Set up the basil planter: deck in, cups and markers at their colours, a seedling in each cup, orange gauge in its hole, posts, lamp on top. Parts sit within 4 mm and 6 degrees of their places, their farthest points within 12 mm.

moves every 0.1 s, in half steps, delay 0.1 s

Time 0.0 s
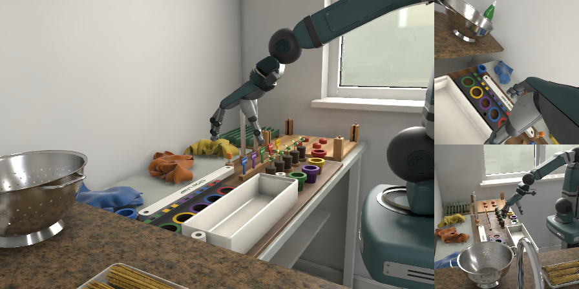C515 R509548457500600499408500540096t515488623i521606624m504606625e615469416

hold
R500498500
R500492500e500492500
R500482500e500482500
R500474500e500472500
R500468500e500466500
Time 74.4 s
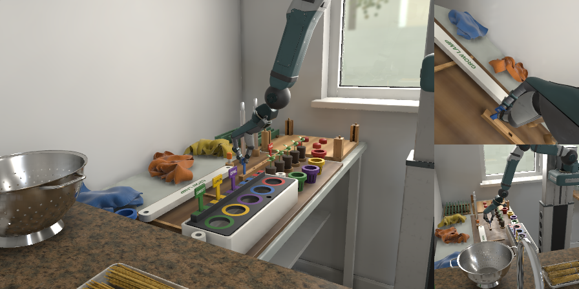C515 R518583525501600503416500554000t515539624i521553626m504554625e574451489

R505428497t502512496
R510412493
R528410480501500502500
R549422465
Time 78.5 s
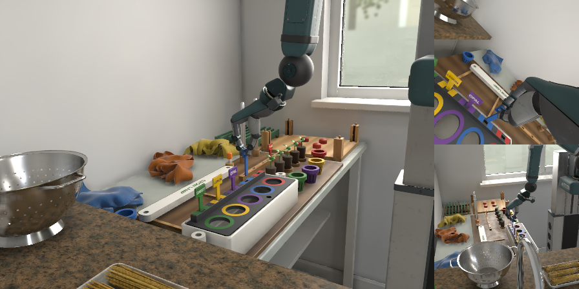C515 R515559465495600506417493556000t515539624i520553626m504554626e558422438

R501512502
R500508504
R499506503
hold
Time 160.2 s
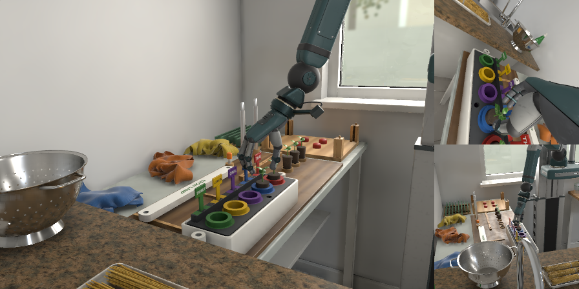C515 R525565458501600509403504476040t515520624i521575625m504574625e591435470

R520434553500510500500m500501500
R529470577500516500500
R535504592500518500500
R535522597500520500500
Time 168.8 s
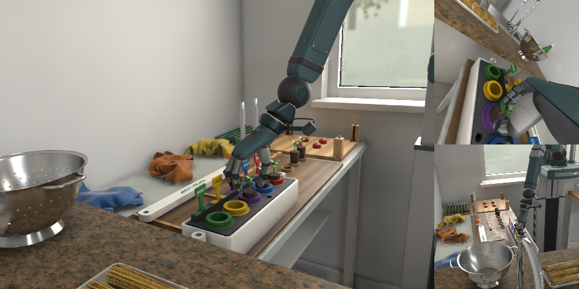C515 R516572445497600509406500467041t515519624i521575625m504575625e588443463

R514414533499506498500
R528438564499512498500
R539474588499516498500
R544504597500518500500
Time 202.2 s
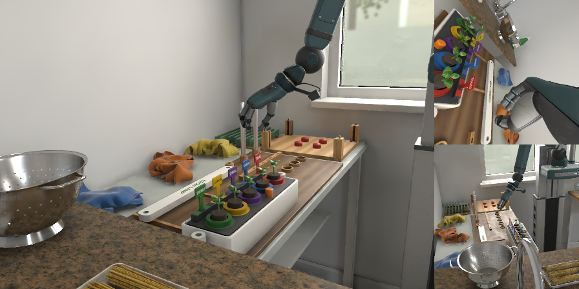C515 R525551501481592534404491472022t515529624i521565626m504565625e598424488

R491480594485532496500
R493480593485532496500
R493480595483534497500
R493480595484534499500
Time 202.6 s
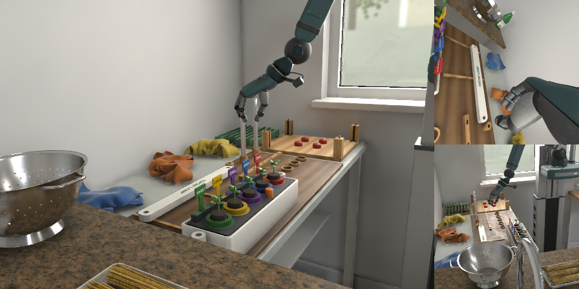C515 R523547520492596526400492497022t515529624i521565626m504565625e601423497

R492482596486532498500
R493482597486532498500
R493480597485534501500
R495480598485534501500
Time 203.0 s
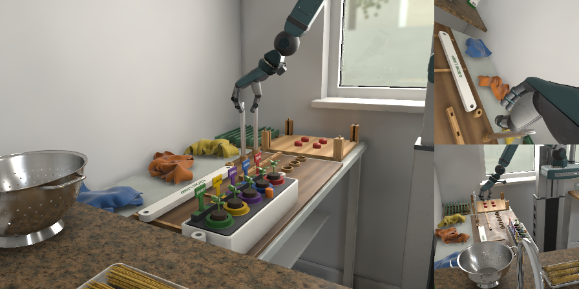C515 R522543540498599516403494523022t515529624i521565626m504565625e603424505

R495480598485532501500
R496480596485532501500
R495482589487530500500
R497486571489522501500
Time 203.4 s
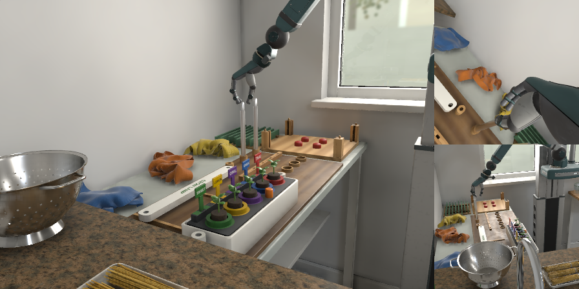C515 R521539557500600506410497543022t515529624i521565626m504565625e604427513

R498490550494514501500
R502496526498508501500
hold
hold
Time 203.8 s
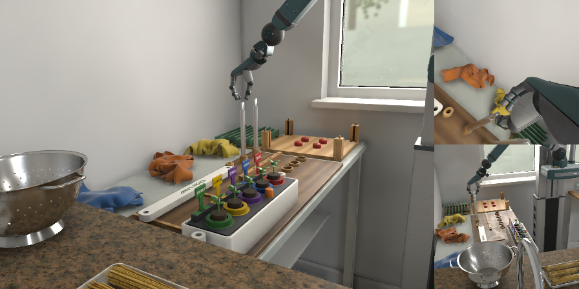C515 R520537568500600500416500554022t515529624i521565626m504565625e605430518

hold
R500514500
R500530500
R498536501
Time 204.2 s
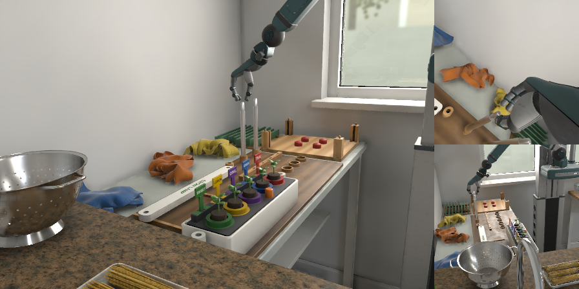C515 R520539568500600500416500554022t515529624i521565626m504565625e604431518

R500532500t500505500i500494500m500495500
R500526500
R502522499t500505500i500493500m500495500
R500512500t500505500i500493500m500495500
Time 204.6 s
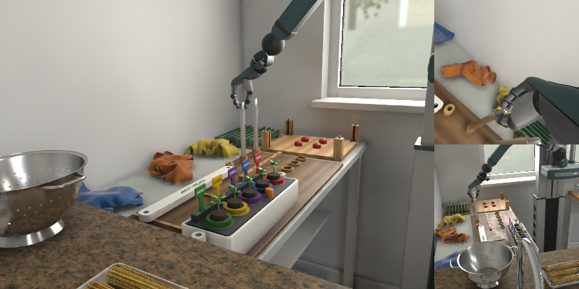C515 R520546568500600500416500554013t515533624i521560626m504561625e602435520

Rt500504500i500493500m500495500
Rt500499500i500497499m500495500
Rt500499500m500495500
Rm500495500
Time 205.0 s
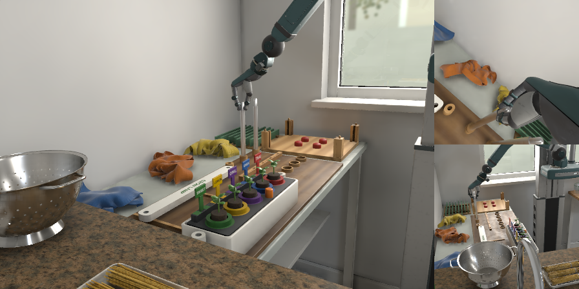C515 R520547568500600500416500554008t515533625i522556626m504555625e602436520

Rt501506499i499496499m500500499
R500496500t501510498i499493499m500500499
R500476500t501511497i499493498
R501450497i499492497m500499499
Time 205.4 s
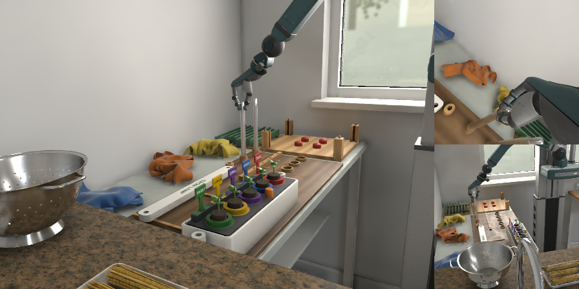C515 R520546568500600500416500554005t515535625i521556626m504554625e602436520

R499422489500498500500t501506498i500493498m500499500
R495408476500496500500
R489420445500492500500t502508498i499492498m500499500
R482446415500486500500t502509498i499492497
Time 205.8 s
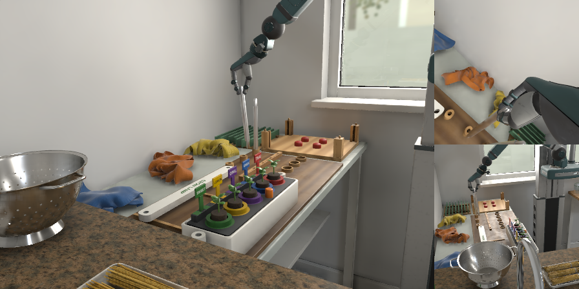C515 R520532566500600500415499553004t514535625i522555626m504554625e606427516

R476468398500482500500t502510497i499492497
R475480392500480500500t502511497i499491497m500498499
R474486390500480500500t503512496i499491496
R475486387501480502500
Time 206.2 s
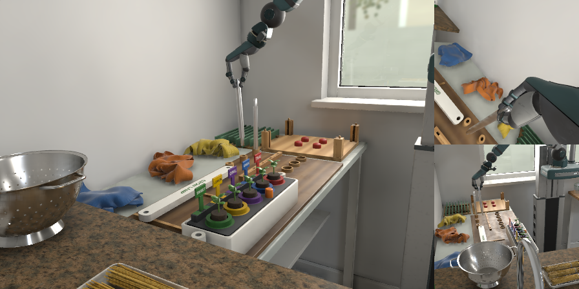C515 R515524543499600501409499541004t514536625i522555626m504553625e608419506

R474486385501480502500i499490496
R474486385500480500500
R475486387498480501500
R475486387498480501500
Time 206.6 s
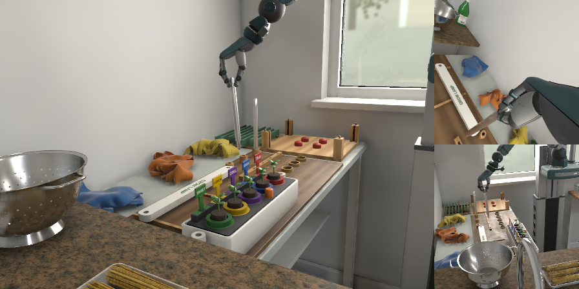C515 R510521523498600501404498528003t514537624i522555626m504553625e607416497

R475486387498480501500
R475486387501480502500
R475484387501480502500
R474484385499480503500
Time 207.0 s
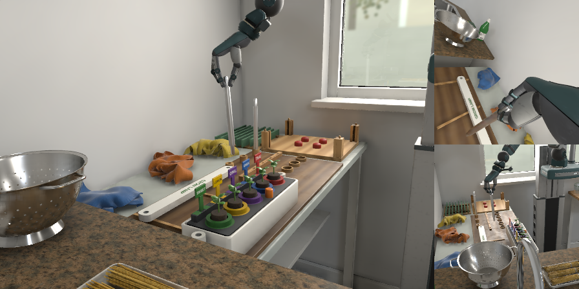C515 R505518497497600501401497512003t514536624i522555626m504553625e607415488

R477486386498480501500
R477486386500480500500t504510497m500498499
R477486386498482501500
R477486386499482503500
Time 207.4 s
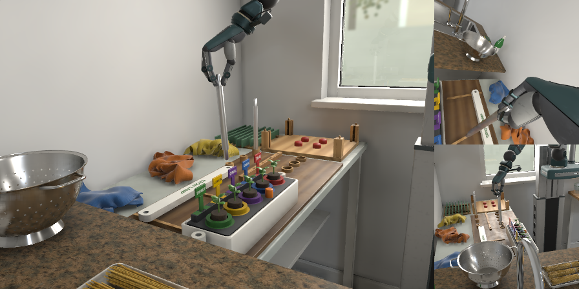C515 R499515474497600501400497498003t514536624i522555626m504553625e605416480

R477486386499482503500
R475486387501482502500
R475486387500482500500
R478486388498482501500
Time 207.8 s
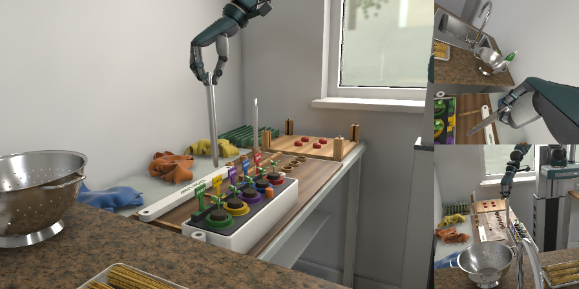C515 R494512450496600500401496484002t514536624i522555626m504553624e602419471

R478486388499484503500
R478486388499484503500
R478488388499484503500
R478492388499484503500
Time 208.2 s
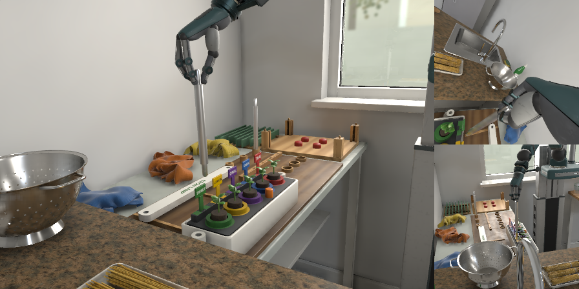C515 R490509430495600500404495474002t514536624i522555626m504553624e599426462

R481512398499486503500
R484534414498488501500t505510497i498489496
R489546445
R495542476
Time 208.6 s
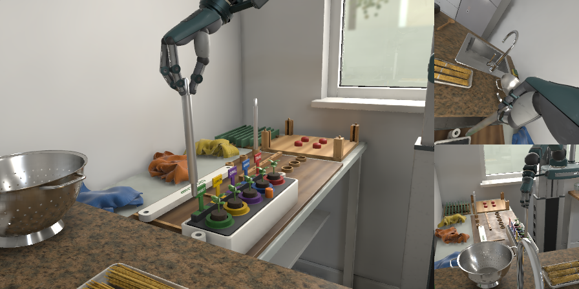C515 R485512409494600499407494464002t514536624i522555626m504552624e594437453

R499524494
hold
hold
R505516493500498500500
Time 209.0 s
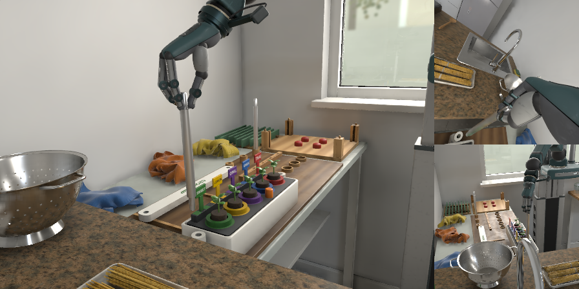C515 R485518406494600498407494463003t515536624i522555626m504552624e592442451

R511532486500496500500
R511540486
R510538488500498500500
R505534493
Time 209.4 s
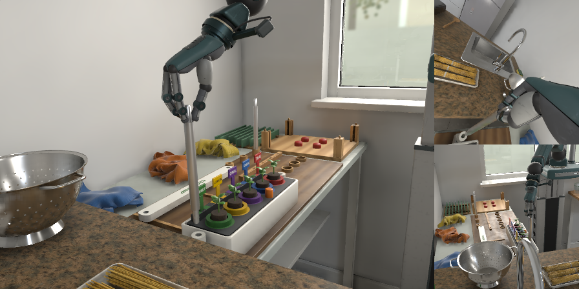C515 R486524404494600499408494462003t516536624i522555626m504552624e592443450

R503526496
R501516497
hold
hold
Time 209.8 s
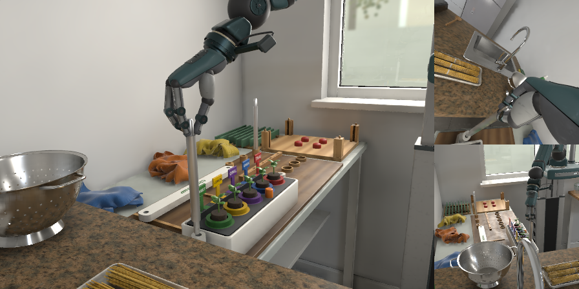C515 R487529403494600498408494461003t516536624i522555626m504552624e591446449

R501498502
hold
R503502501
R504506500t502510497
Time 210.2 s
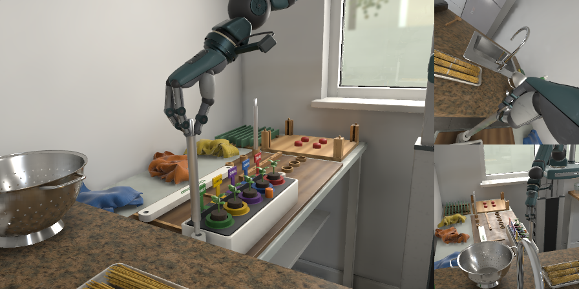C515 R487529403494600498408494461003t516536624i522555626m504552624e591446449

R502514499
R500520500
R500516500
hold
